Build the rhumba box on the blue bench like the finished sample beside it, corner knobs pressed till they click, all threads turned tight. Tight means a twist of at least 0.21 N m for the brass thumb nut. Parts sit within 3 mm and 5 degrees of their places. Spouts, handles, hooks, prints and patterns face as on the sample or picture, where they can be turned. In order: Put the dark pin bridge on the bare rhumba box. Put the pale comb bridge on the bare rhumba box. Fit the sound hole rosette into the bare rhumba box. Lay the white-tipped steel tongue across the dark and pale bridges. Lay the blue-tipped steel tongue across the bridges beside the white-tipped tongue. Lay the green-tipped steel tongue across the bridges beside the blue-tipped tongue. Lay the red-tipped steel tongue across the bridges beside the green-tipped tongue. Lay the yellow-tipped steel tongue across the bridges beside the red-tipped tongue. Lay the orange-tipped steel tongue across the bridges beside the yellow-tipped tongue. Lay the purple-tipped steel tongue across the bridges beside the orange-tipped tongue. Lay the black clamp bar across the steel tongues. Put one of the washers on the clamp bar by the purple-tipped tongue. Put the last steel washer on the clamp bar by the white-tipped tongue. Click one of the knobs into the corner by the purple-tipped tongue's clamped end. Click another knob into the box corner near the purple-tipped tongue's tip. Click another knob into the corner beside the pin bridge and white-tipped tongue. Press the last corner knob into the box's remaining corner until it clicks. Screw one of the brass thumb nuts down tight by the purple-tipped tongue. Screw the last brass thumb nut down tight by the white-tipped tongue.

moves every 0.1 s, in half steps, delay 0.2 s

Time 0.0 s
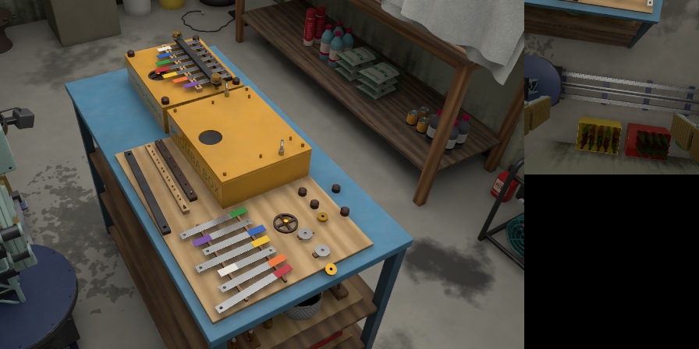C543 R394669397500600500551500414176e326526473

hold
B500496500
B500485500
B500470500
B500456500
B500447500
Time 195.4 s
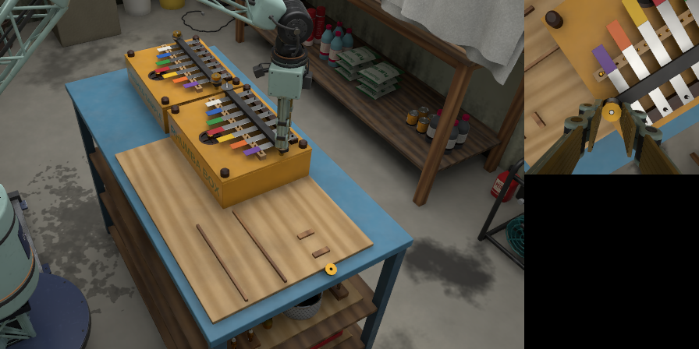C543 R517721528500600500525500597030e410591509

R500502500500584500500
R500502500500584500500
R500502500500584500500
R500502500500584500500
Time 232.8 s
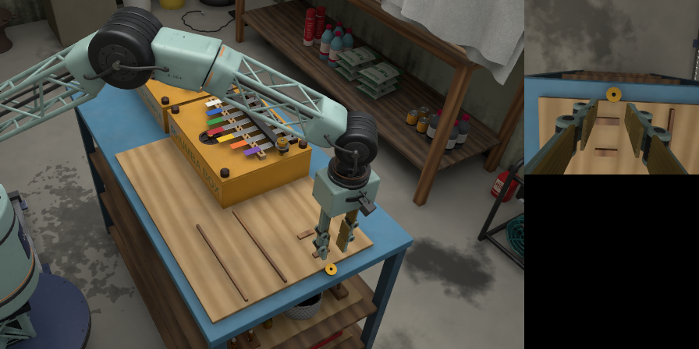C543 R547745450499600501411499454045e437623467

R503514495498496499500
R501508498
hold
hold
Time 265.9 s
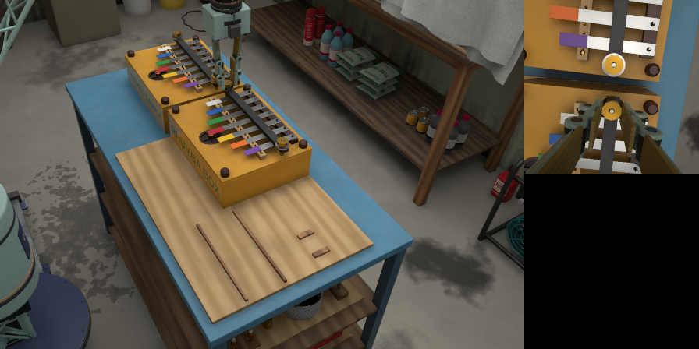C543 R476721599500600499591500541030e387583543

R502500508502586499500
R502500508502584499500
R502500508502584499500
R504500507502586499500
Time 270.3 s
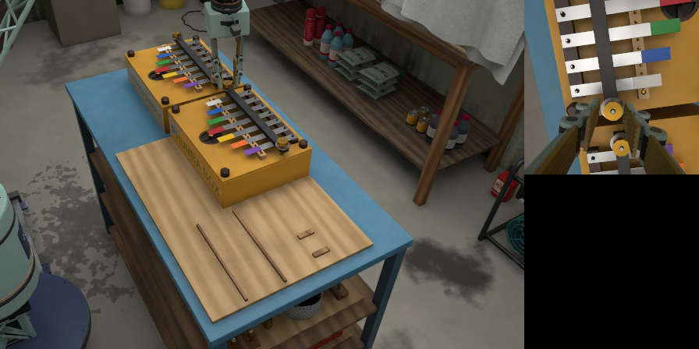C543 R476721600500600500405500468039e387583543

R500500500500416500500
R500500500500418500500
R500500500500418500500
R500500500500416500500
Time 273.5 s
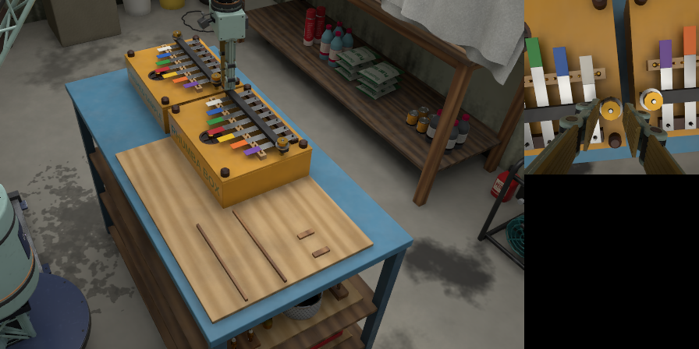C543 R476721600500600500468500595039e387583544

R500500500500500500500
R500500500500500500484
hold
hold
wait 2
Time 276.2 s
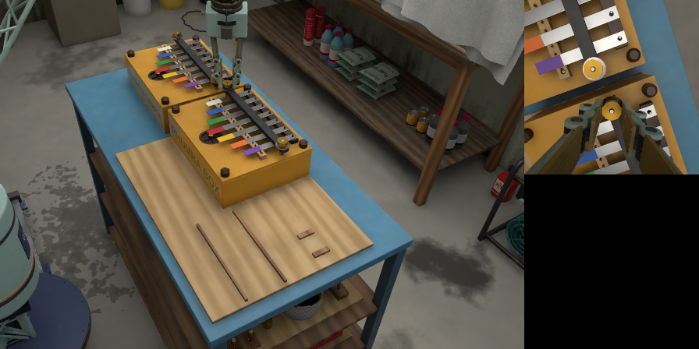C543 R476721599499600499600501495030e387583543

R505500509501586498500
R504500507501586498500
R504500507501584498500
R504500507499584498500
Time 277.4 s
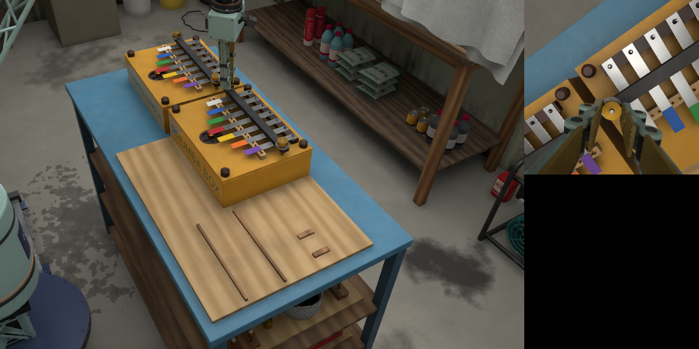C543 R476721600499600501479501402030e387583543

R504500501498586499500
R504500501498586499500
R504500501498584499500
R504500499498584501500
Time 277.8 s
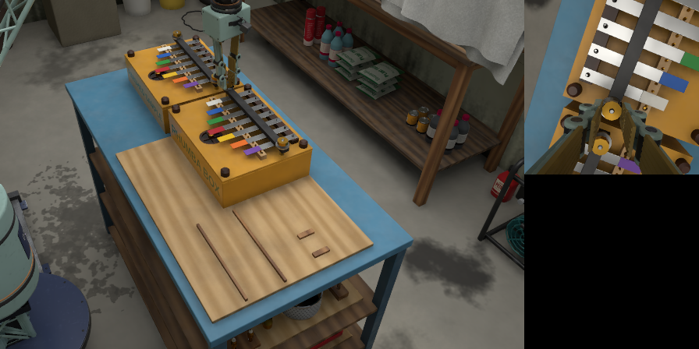C543 R476721600500600501422501437030e387583543

R504500499498584501500
R502500499498584501500
R502500499498586501500
R501500498498586501500
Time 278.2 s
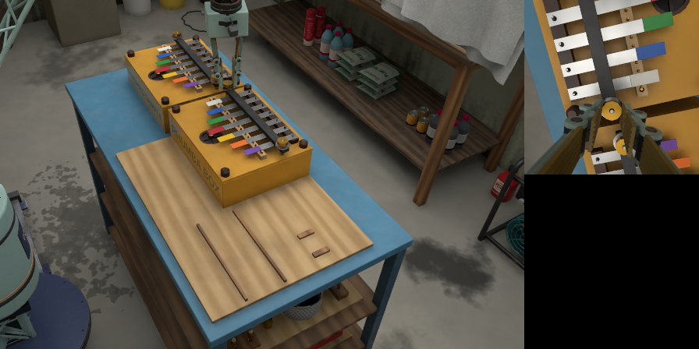C543 R476721600501600500400501491030e387583543

R501500498500574500500
R499500498500556500500
R499500498501534502500
R499500498501516502500
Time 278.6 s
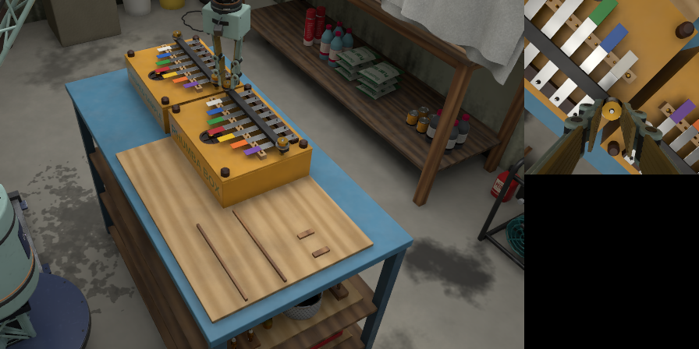C543 R476721600501600500411501545030e387583543

hold
hold
R499500498501500502510
R499500498501500502509
hold
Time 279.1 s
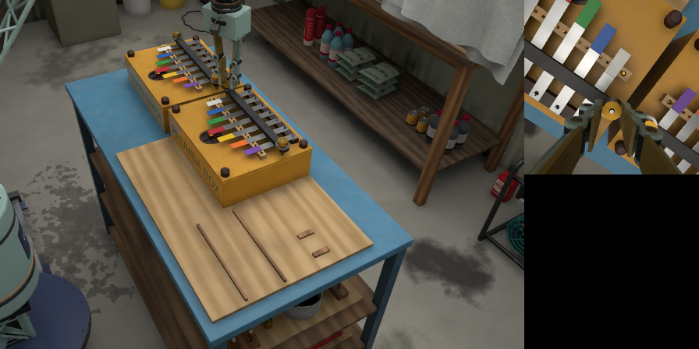C543 R476721600501600500416501554030e387583544

hold
hold
R500500500500500500500
R501500502500496500500
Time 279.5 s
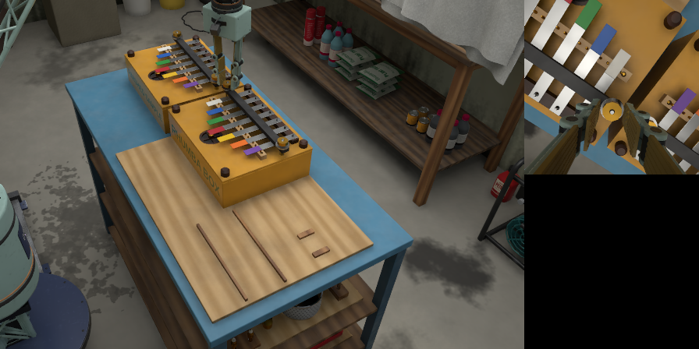C543 R476721600500600500416500554039e387583543

R501500502500484500500
R501500502500466500500
R501500502500442500500
R501500502500424500500
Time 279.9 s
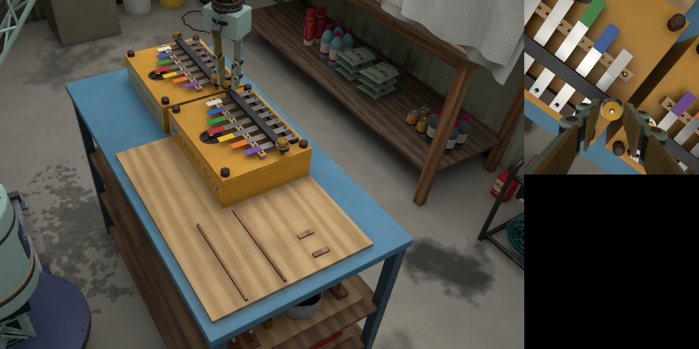C543 R476721600500600500414500550039e387583543

R500500500500418500500
R500498500500416500500
R500500500500416500500
R500500500500416500500
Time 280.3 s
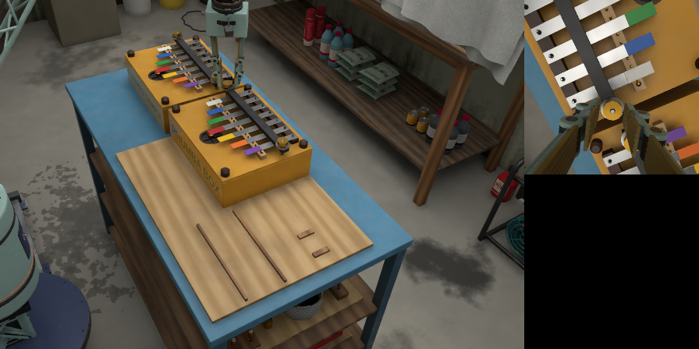C543 R476721600500600500400500496039e388584544

R500500500500418500500
R500500500500418500500
R500500500500416500500
R500500500500416500500
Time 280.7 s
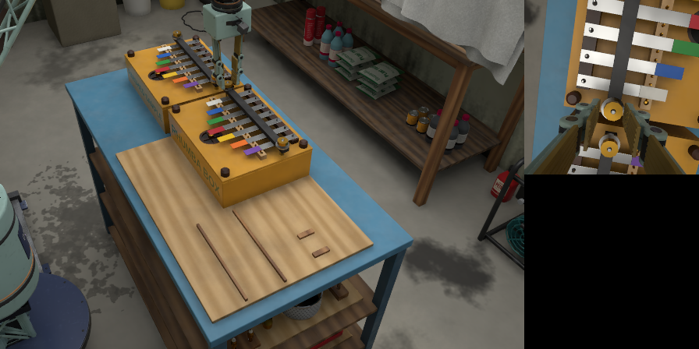C543 R476721600500600500420500441039e387583544

R500500500500416500500
R500500500500418500500
R500500500500416500500
R500500500500416500500
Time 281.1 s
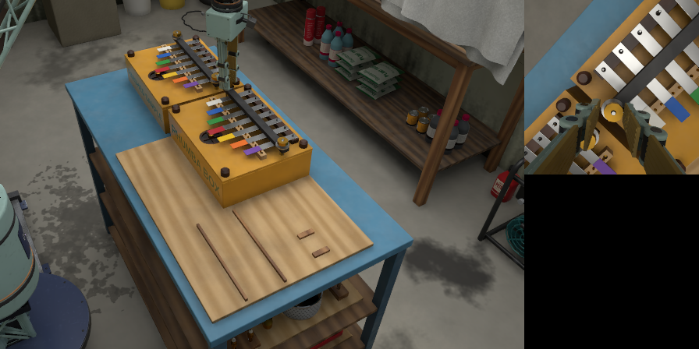C543 R476721600500600500468500405039e387583544

R500500500500416500500
R500500500500418500500
R500500500500418500500
R500500500500416500500
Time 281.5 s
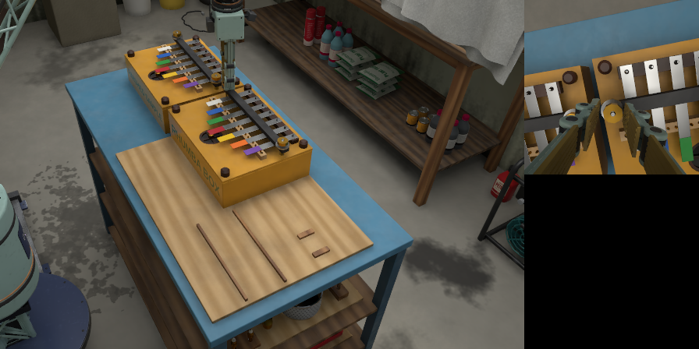C543 R476721600500600500527500404039e387583544

R500500500500416500500
R500500500500416500500
R502500499500416500500
R500500500500416500500
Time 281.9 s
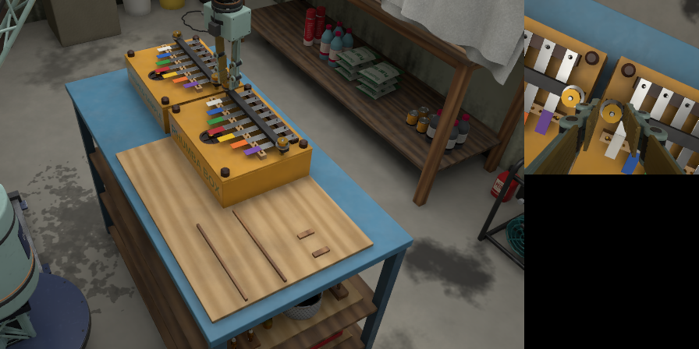C543 R476721600500600500577500436039e387583544

R500500500500418500500
R500500500500418500500
R500500500500416500500
R500500500500416500500
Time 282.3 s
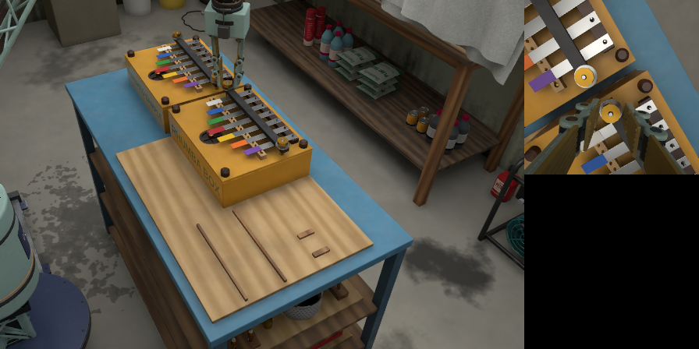C543 R476721600500600500599500483039e388584544

R500500500500416500500
R500500500500418500500
R500500500500418500500
R500500500500416500500
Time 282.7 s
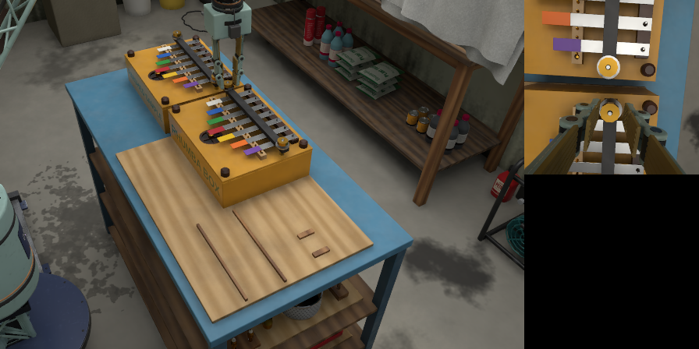C543 R476721600500600500587500549039e388584544

R500500500500416500500
R500500500500416500500
R500500500500418500500
R500500500500416500500
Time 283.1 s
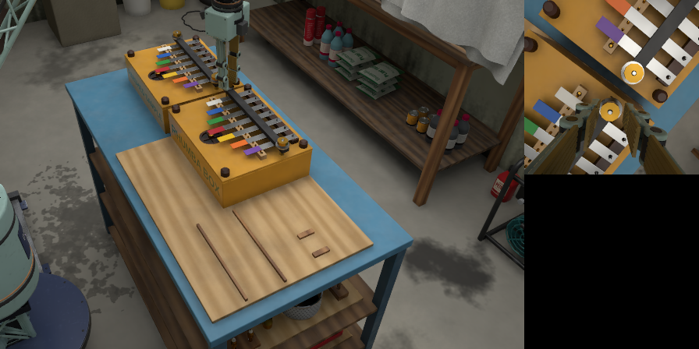C543 R476721600500600500544500590039e388584544

R500500500502416499500
R500500500500424500500
R500500500500442500500
R501500502500462500500
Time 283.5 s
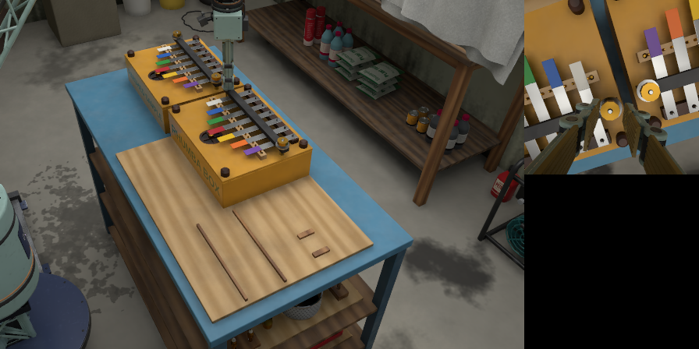C543 R476721600500600500486500599039e388584544

hold
hold
hold
R499500498500500500484
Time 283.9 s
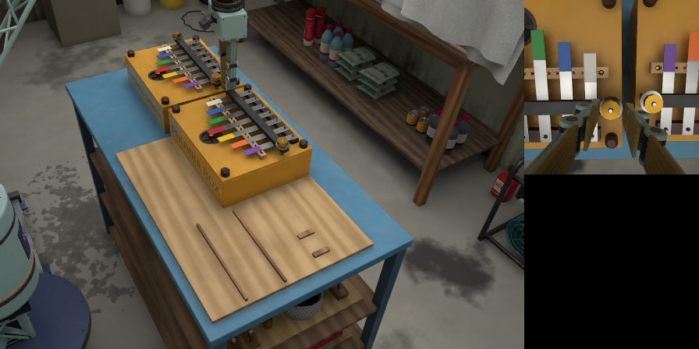C543 R477721600500600500464500593039e387584544

hold
R500500500
hold
hold
hold
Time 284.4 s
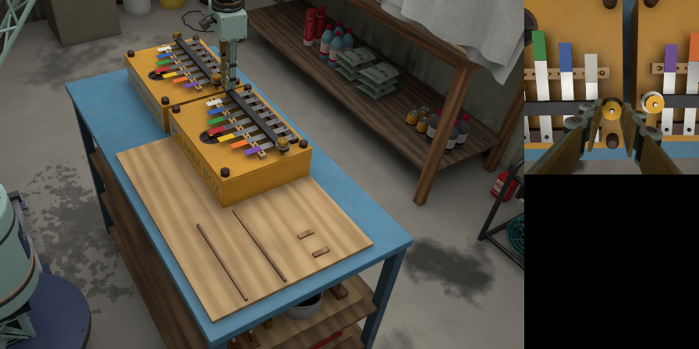C543 R477721600500600500464500593030e387583544

R499500502500508500492
R499500502500522500500
R499502502500544500500
R499502502500566500500
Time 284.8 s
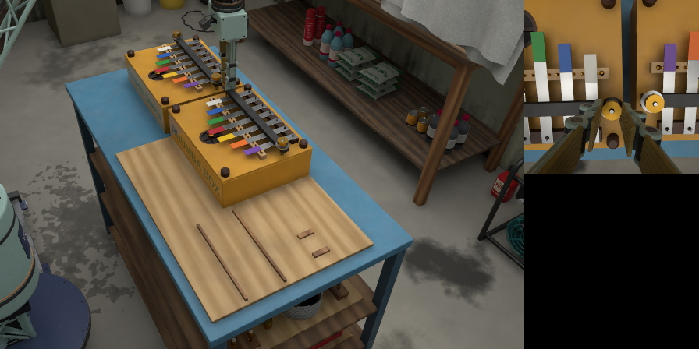C543 R477721600500600500467500594029e388584544

R499502502500582500500
R499502504500588500500
R499502504500590500500
R499502504500592500500
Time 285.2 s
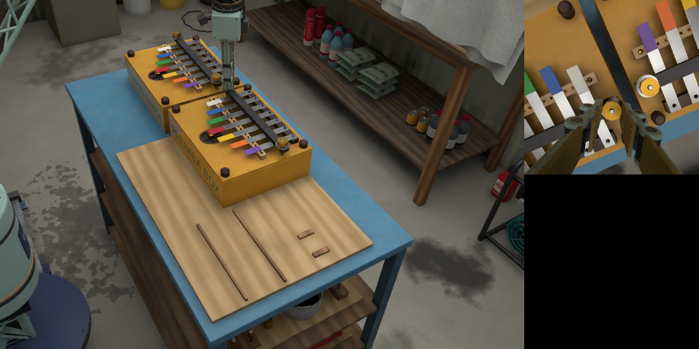C543 R477721600500600500512500599029e388584543

R499502504500594500500
R500502506502596499500
R502502506502596499500
R502500506502594499500
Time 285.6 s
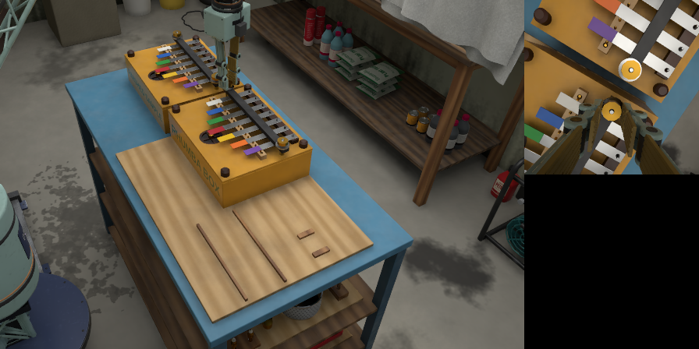C543 R476721599500600499561501580030e388584544

R502500506502592499500
R502500506501594498500
R503500503501596498500
R503500503500596500500
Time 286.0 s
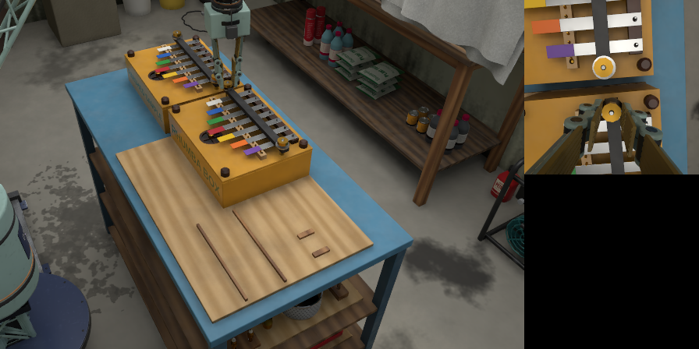C543 R476721600500600500598500522030e388584544

R502500501500594500500
R502500499500592500500
R500500500501590498500
R500500500501596498500
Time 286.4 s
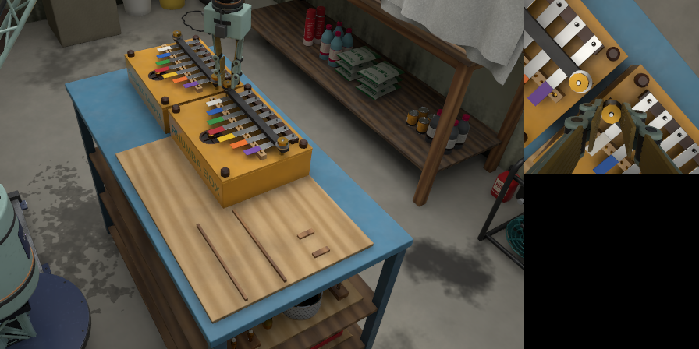C543 R476721600499600499594500466029e388584544

R500500500500596500500
R500500500501594502500
R498500501501592502500
R498500501500590500500
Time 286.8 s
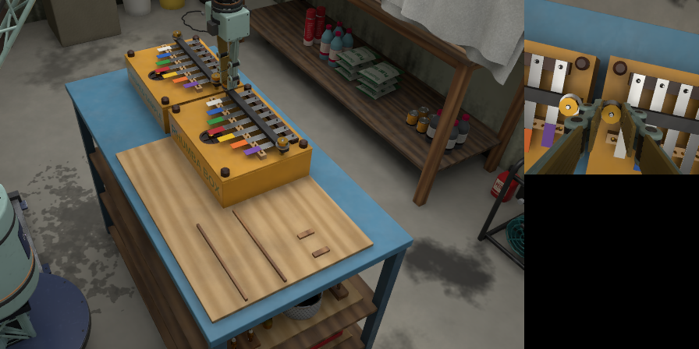C543 R477721600501600500557500417030e387583544

R499500502500594500500
R499500502500594500500
R497500503500594500500
R497500505500594500500
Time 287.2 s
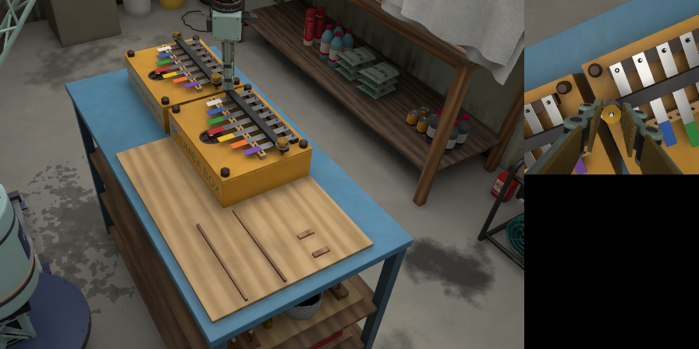C543 R477721600500600500491500400030e388584544

R499500504502590499500
R502500506504594499500
R502500506504596499500
R502500506502594499500
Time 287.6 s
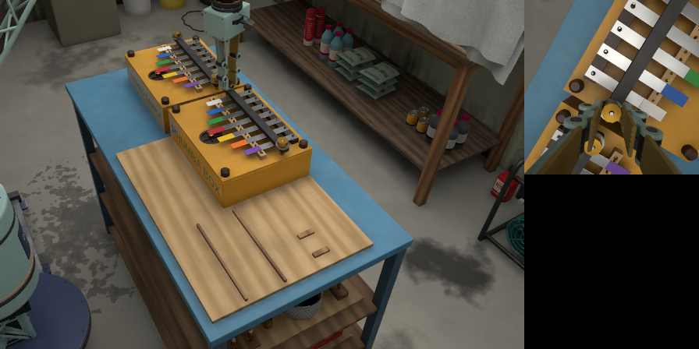C543 R476721600500600498435499424031e387584544

R504500505502584499500
R503500503502562499500
R503500503501546498500
R502500501501526498500
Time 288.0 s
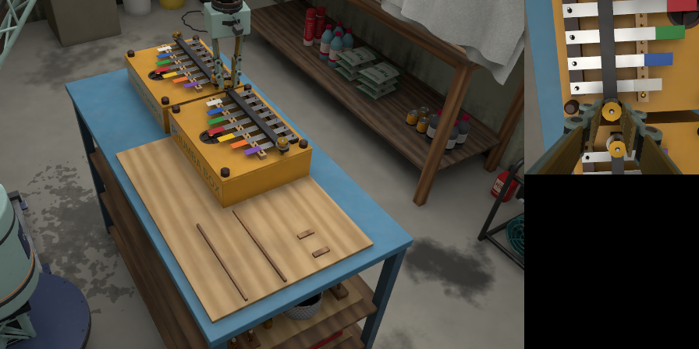C543 R476721600499600499404499472030e388584544

hold
hold
R504500501502506499510
hold
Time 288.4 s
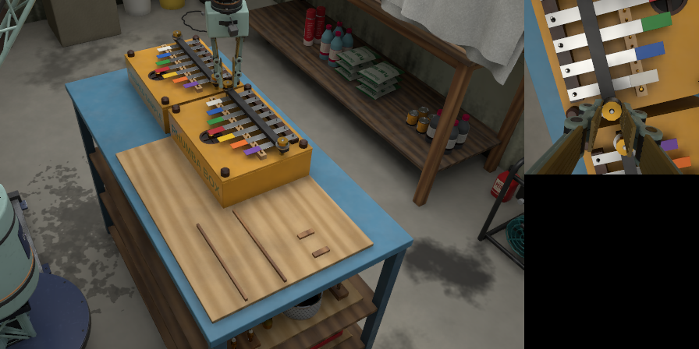C543 R476721600500600499401500485030e387583544

hold
hold
hold
hold
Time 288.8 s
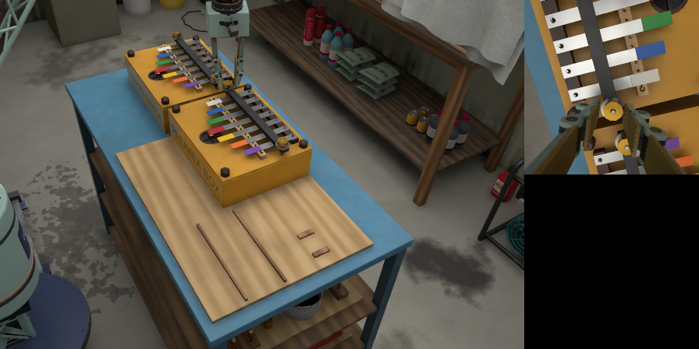C543 R477721600500600500401500487040e387583543

R498494501
R498480501
R493462496
R482444489
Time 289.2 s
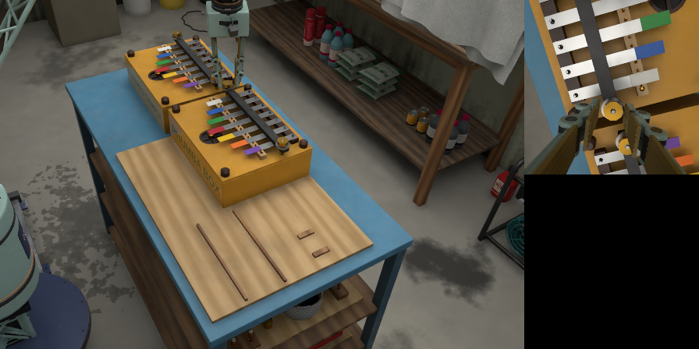C543 R476721600500600500401500488040e387583543

R465434479
R447434470
R437440463
R429446459
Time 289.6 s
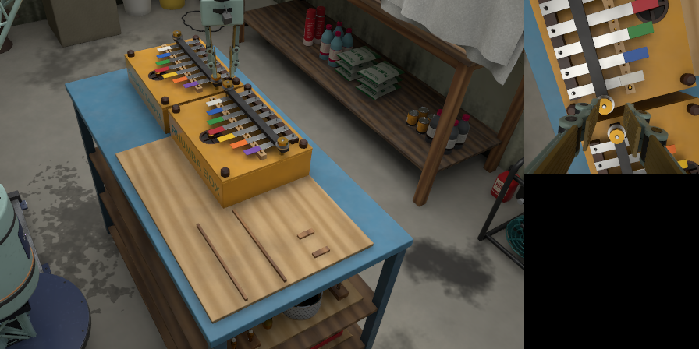C543 R472709597501600501401501488040e381578540

R427456457
R429466459
R439482462
R449498469
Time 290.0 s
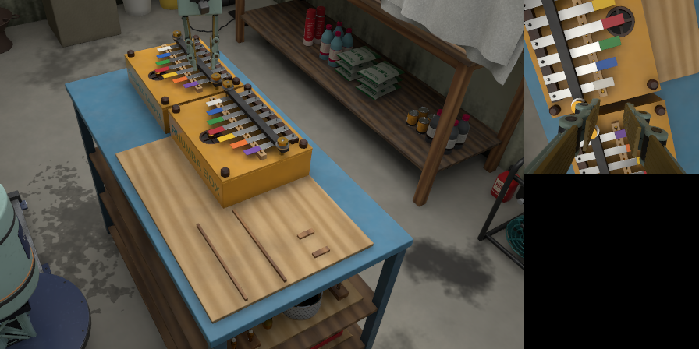C543 R457699589502600501401502488040e367567531

R465510479
R480516489
R493514496
hold
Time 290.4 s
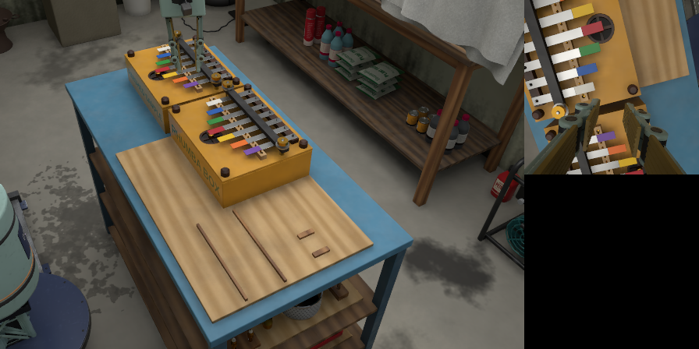C543 R448699583501600501401502488040e358562525

R500502500
hold
hold
hold
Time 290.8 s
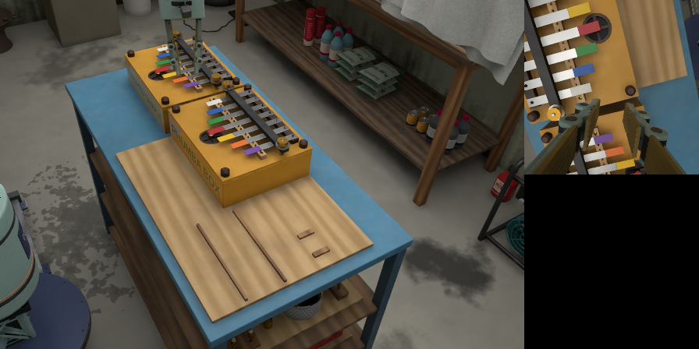C543 R447700583500600500401500488040e358562525

hold
hold
hold
hold
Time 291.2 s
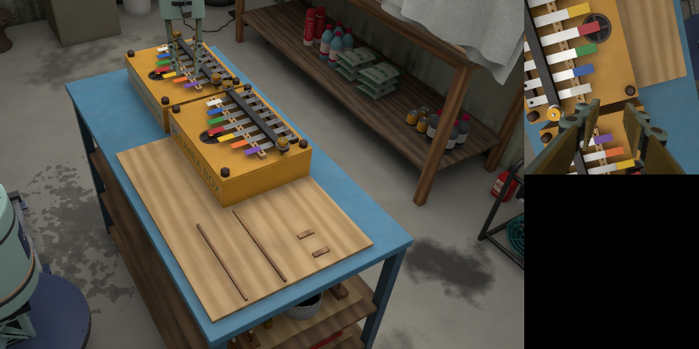C543 R447700583500600500401500488040e358562526

hold
hold
hold
hold
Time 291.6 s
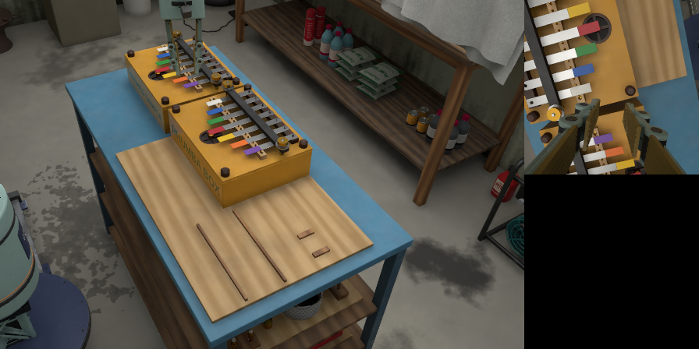C543 R447700583500600500401500488040e358563526

done
